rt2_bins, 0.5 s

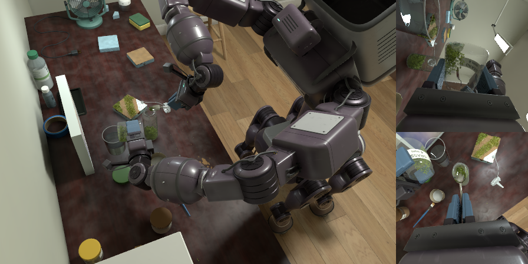R 660 -66 195, 51 -31 -80, -52 -85 0, 7. L 811 -33 150, -12 -99 0, 3 -1 100, 63. Camera 927 663 1015, -28 -56 -78, -92 39 5

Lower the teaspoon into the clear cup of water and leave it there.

0 137 122 137 149 162 130 255 128 128 128 128 128 128 101
